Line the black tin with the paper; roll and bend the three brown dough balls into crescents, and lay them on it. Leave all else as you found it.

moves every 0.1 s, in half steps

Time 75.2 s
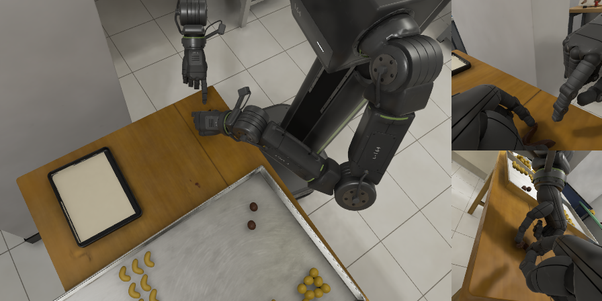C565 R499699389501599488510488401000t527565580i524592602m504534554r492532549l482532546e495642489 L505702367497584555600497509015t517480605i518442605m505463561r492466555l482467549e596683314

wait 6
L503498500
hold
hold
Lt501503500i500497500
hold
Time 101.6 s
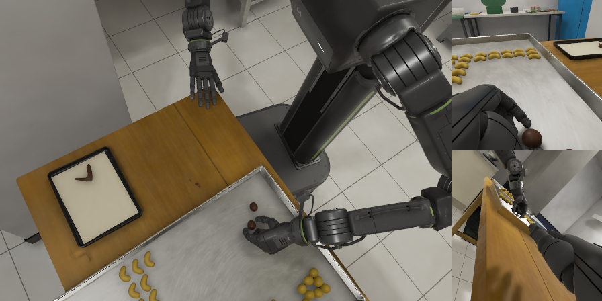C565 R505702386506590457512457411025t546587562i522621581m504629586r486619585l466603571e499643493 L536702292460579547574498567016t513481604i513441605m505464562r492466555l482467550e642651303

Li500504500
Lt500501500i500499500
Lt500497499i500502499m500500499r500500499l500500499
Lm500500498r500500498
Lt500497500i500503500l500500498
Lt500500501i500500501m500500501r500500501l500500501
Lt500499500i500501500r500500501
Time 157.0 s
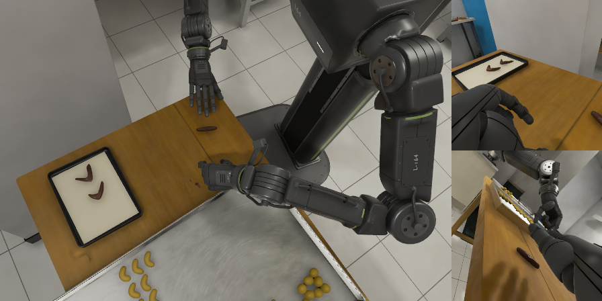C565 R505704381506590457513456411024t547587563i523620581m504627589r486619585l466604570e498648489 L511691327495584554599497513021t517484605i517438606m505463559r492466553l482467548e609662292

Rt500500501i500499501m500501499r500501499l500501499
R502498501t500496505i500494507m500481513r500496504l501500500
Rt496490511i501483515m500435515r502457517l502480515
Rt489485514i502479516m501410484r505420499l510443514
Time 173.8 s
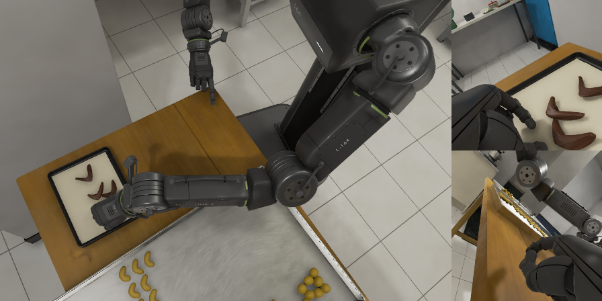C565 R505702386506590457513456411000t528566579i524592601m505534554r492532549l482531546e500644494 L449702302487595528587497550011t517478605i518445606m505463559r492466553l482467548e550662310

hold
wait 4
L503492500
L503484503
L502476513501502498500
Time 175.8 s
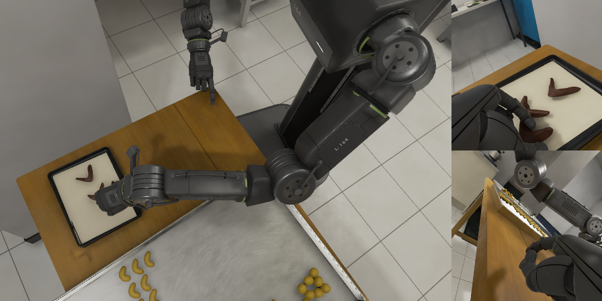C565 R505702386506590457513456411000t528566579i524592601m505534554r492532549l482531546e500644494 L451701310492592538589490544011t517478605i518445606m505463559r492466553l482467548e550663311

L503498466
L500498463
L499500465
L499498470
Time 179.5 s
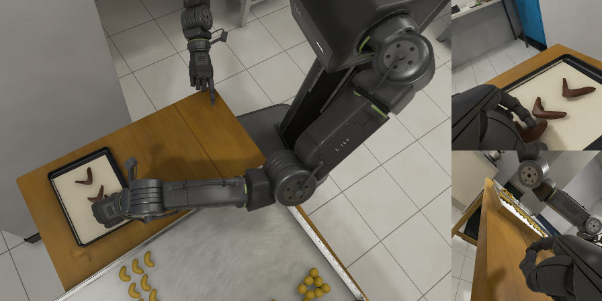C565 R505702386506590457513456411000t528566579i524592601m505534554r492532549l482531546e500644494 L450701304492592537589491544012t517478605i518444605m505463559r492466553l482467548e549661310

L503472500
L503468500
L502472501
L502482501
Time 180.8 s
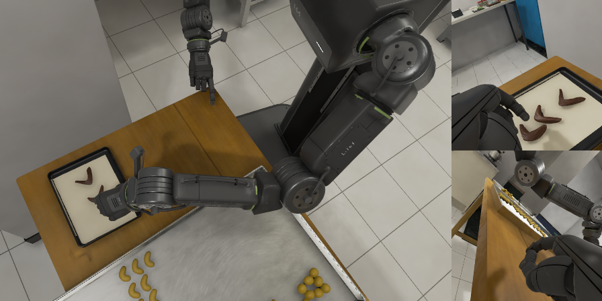C565 R505702386506590457513456411000t528566579i524592601m505534554r492532549l482531546e500644494 L456689306490592539589491544035t513493604i513428605m505463562r492466555l482467549e555663306

L621462526514500512500e623528448
L636474526518498513500e642518443
L644478527521500513500
L645480528522500514500
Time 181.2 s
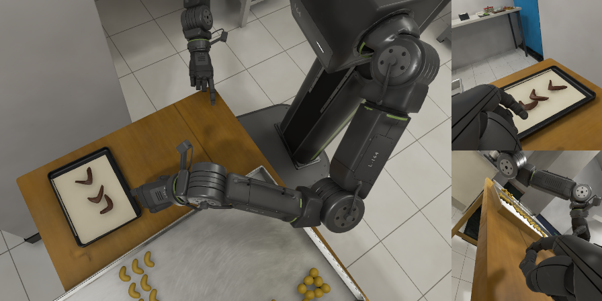C565 R505702386506590457513456411000t528566579i524592601m505534554r492532549l482531546e500645494 L477683311482587546589495545039t512496604i513426605m505463562r492466555l482467550e579667297

L647478530522500514500
L644480530521500516500
L638480527519500514500
L612484524516500512500
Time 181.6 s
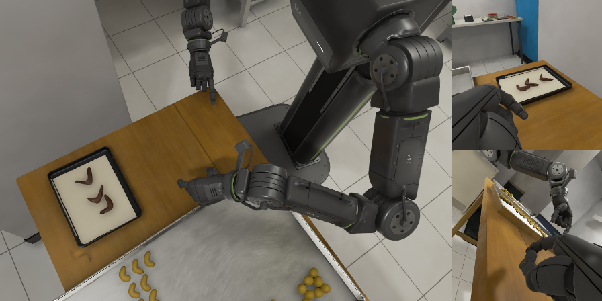C565 R505702386506590457513456411000t528566579i524592601m505534554r492532549l482531546e500645494 L502680316473579556589498545039t512496604i513426605m505463562r492466555l482467550e607665294

L584486520513500506500
L548492512
L522496506504500501500
hold
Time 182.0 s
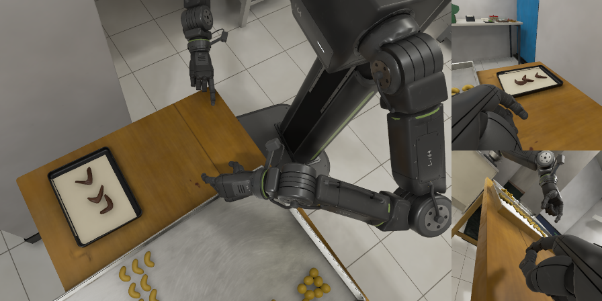C565 R505702386506590457513456411000t528566579i524592601m505534554r492532549l482531546e500645494 L513678318471575560589498545039t512496604i513426605m505463562r492466555l482467550e620661295

hold
hold
hold
hold
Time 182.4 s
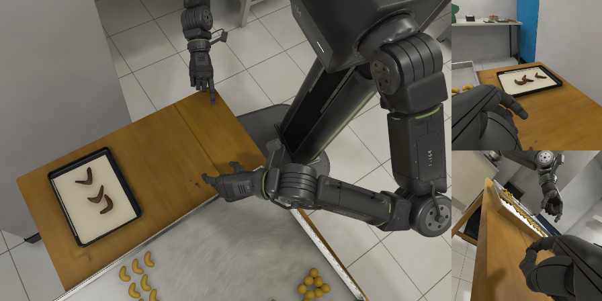C565 R505702386506590457513457411000t528566579i524592601m505534554r492532549l482531546e500645494 L513678318471574560589498545039t512496604i513426605m505463562r492466555l482467550e620661295

hold
hold
hold
hold
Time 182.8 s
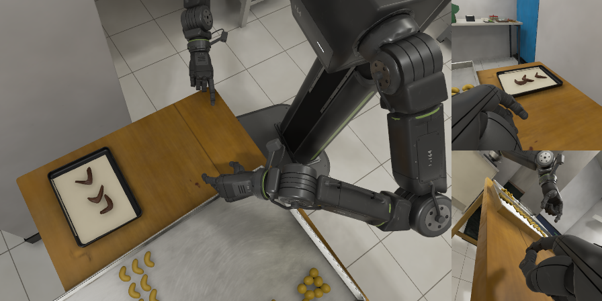C565 R505702386506590457513457411000t528566579i524592601m505534554r492532549l482531546e500645494 L513678318471574560589498545039t512496604i513426605m505463562r492466555l482467550e620661295

done
